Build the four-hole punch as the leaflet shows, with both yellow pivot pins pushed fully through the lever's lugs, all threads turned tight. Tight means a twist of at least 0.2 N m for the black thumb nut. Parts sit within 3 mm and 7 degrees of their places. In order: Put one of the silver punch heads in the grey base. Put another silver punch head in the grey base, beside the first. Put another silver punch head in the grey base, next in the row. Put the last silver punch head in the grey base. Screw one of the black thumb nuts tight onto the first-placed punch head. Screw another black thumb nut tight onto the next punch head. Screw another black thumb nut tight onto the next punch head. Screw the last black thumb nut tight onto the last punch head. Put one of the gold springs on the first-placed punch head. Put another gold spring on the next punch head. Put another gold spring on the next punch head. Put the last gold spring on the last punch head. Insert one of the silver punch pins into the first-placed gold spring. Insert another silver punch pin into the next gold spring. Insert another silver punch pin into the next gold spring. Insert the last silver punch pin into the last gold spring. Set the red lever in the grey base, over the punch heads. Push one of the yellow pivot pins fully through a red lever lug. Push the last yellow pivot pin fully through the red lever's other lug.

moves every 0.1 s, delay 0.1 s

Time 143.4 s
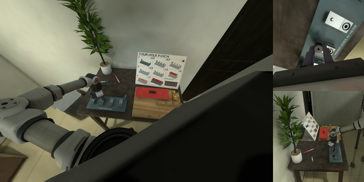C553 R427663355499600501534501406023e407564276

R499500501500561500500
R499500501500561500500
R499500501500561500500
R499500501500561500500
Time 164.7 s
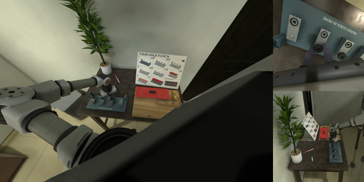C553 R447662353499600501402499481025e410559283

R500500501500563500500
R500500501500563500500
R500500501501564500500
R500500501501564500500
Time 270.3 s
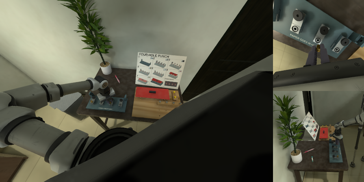C553 R438656342499600501581500558012e407553270

R460507506
R475508504
R489505503
hold
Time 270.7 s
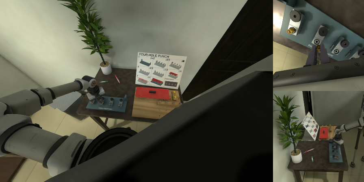C553 R426658344499600501581500559012e406556267

R500500500
hold
hold
R500502501
R500503501
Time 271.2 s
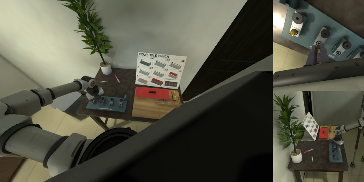C553 R426659344499600501581500559012e406556267

R500504501
R501505500
R501505500
R500505500
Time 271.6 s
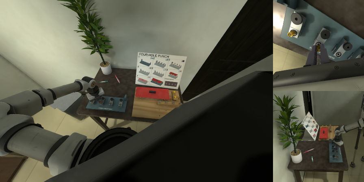C553 R426661344499600501581500559012e406557268

R500504500
R500504500
hold
R500500500
hold
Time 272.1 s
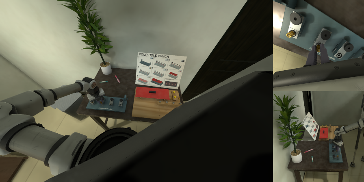C553 R426666344499600501581500558012e405562268

hold
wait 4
R500500501
hold
R500500501
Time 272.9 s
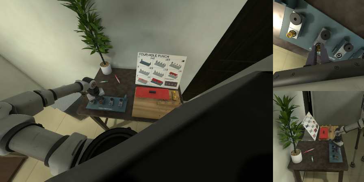C553 R426661345499600501581500559012e406558268

R500500501
R500501501
hold
R500502500
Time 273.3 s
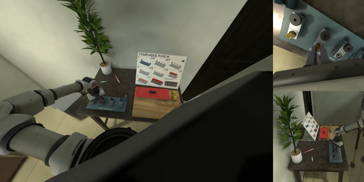C553 R426662345499600501581500559012e406558269

R500503500
hold
hold
R500501500500500500511
hold
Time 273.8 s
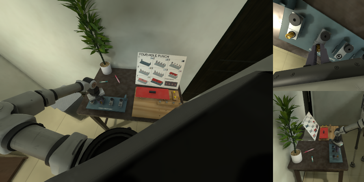C553 R426666345499600501581500558012e405562269

hold
hold
R500499500
R500492499
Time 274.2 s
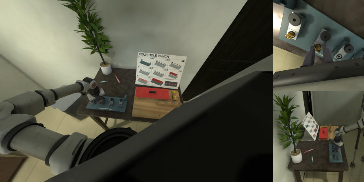C553 R426662345499600501581500559023e406558269

R503484500
R519478501500499500500
R537477503500498500500
R552483505500498500500
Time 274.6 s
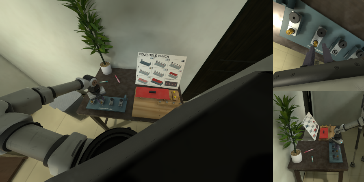C553 R433659345499600501580500559023e407557270

R557490505499498500500
R559496504499497499500
R559498504500497499500
R559499504500497500500
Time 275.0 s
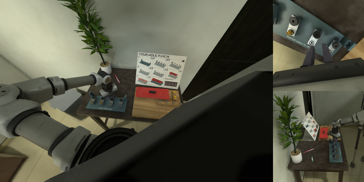C553 R460652348499600501578500563023e412551281

R559500505500498500500
R559500505500498500500
R559500505500497500503
R559499505500497500500
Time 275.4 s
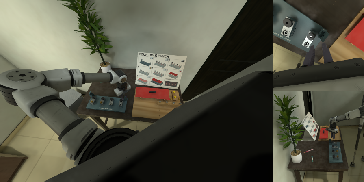C553 R481652350499600501576500565023e420552297

R559500505500497499500
R559500505500498499500
R559500505500498500500
R559500505500497500500
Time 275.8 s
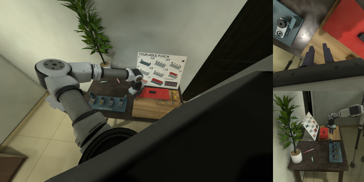C553 R506652352499600501573500568026e433555313

R559500505
R559500505500498499500
R559500505500497500500
R559500505500497500500
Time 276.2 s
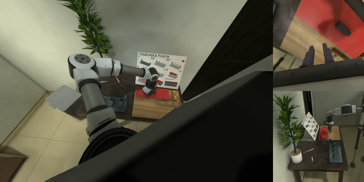C553 R533652354499600500570500571026e451558326

R560500505500497500500
R559500505
R559500505500498500500
R559500505500497499500
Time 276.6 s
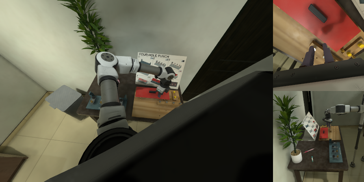C553 R557652356499600500568501574026e472563334

R559500505500497499500
R559502505501497499500
R559503505501498500500
R557508505501498500500
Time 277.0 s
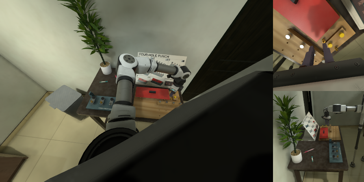C553 R581653358500600500565500576026e494567337

R552512505500498500500
R537515503
R520515502501499499500
R507510502
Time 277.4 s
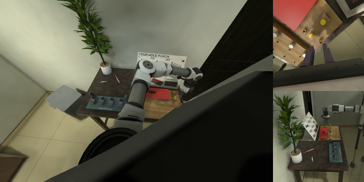C553 R594658359500600500563500577026e511574335

hold
R500500500500500500500
hold
R500500500
R500501500
R500506501
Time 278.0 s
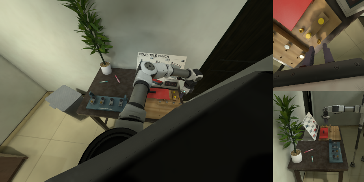C553 R595659360500600500563500578026e511574335

R500512501501500500500
R501519501
R501522501
R500521500
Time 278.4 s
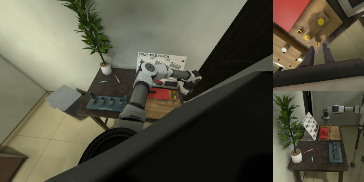C553 R595664360500600501563499578026e513578335

R499517500
R500509500
hold
hold
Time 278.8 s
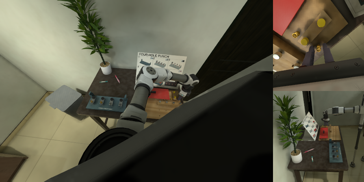C553 R595670360500600501563499578026e513581335

R500500500500500500482
hold
hold
hold
hold
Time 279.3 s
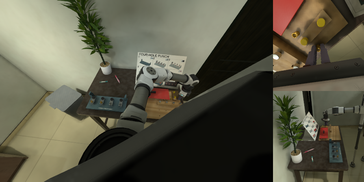C553 R595670360500600501563499578012e513581335

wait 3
R499492500
R498481500
R491466500
R481458498
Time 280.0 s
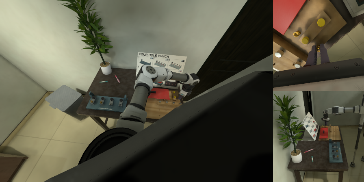C553 R594663360500600501563499578011e511576335

R465464496e463470506
R452478494e452474504
R443491494
R440498493
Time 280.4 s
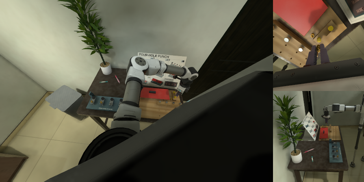C553 R576652360500600502562499578011e492565338

R440500493
R440500493
R440500493
R440500493
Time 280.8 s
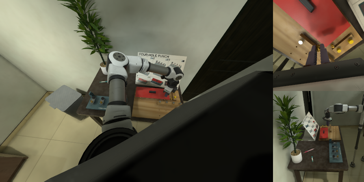C553 R552652355500600501563499578011e470561334

R440501493
R441501493
R441500493
R441500493
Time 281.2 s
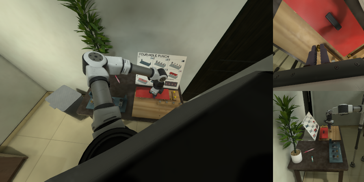C553 R528652352500600501563499578011e449557325

R441500493
R441500494
R441500494
R441500493
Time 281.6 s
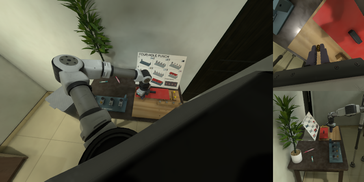C553 R503652349500600501563499578011e431554311

R441500493
R441500493
R441500494
R441500494
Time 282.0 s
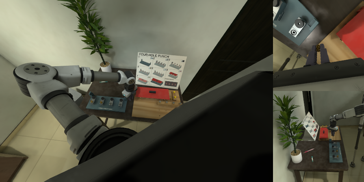C553 R479652346500600501563500578011e418551294

R441501494e480492460
R441501493
R443504494
R448508495
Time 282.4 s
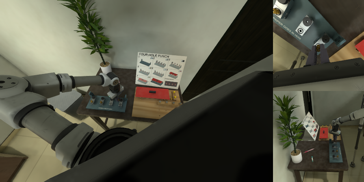C553 R455653343499600501563500578011e411549278

R466514496
R485516498
R498512500
hold
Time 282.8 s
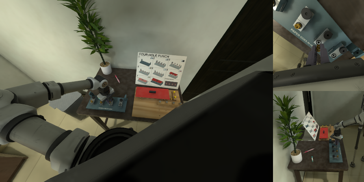C553 R446662342499600500563500577011e408556275

hold
hold
R500501500
R500502501
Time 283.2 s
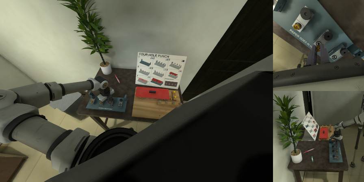C553 R446659342499600501563500578011e409552275

R500504501
R500505501
R501505500
R501505500
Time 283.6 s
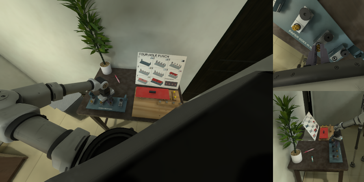C553 R446660343499600501563500578011e409553276

R500505500
R500505500
R500503500
hold
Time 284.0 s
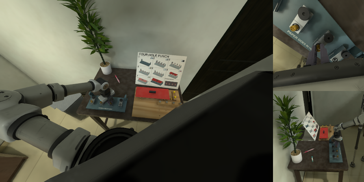C553 R446662343499600501563500578011e409555276

hold
R500501500500500500511
hold
hold
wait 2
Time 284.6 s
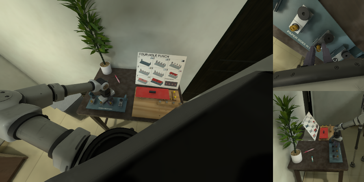C553 R446666343499600501563500577022e408559276

hold
R500495500
R500487500
R510480501500499500500
R528477503500496500500
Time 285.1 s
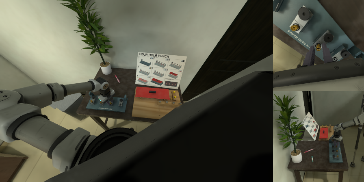C553 R447658343499600501563500578022e409552275

R544480505500494500500
R554487506500493500500
R557494507500493500500
R558497507500493500500
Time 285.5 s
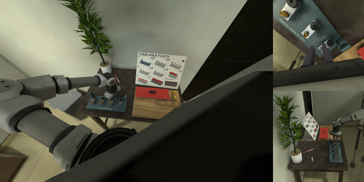C553 R467652345499600501555500583022e415549287

R558499507500493500500
R559500507500492500500
R559500507500492499500
R558500507500492499500
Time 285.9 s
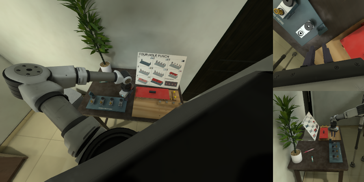C553 R488652348499600501547500588022e425551303

R558500507500493500503
R558500507500493500500
R559500506500492500500
R558500507500492499500
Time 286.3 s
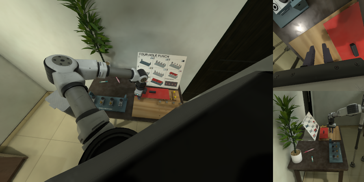C553 R515652351499600500536500593025e441554319

R558500507500493500500
R558500507500493500500
R559500507500492500500
R558500507500492499500
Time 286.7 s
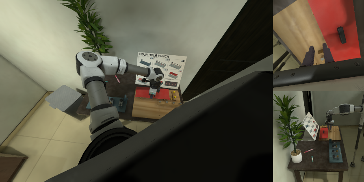C553 R539652354499600500525500597025e460558330

R558501507500493499500
R558502507500493500500
R557506507501493500500
R555510507501493500500
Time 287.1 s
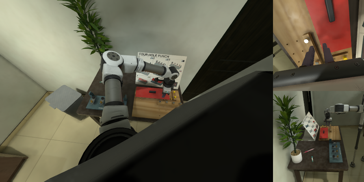C553 R560652357499600499517501599025e481563336

R544513506500494499500
R528515504500496499500
R512513502
hold
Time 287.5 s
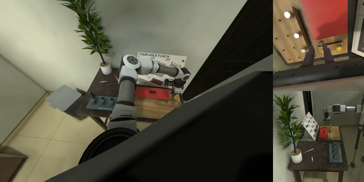C553 R576658359500600499509501600025e493569337

R500501500501500500500
R500500500
hold
R500503501
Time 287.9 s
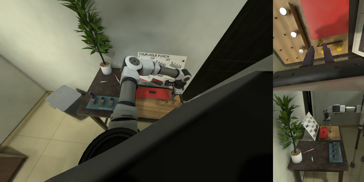C553 R576658359500600500509500600025e494569337

R500508502501500500500
R500515502
R501521501
R500522501
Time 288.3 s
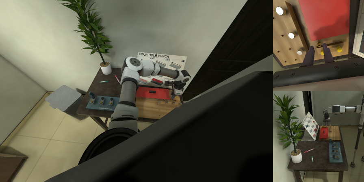C553 R576664359500600501509499600025e495572337

R500519500
R500512501
hold
hold
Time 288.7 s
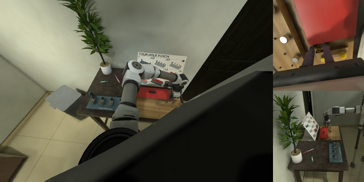C553 R576669360500600501509499600025e496575337

hold
R500500499500500500482
hold
hold
hold
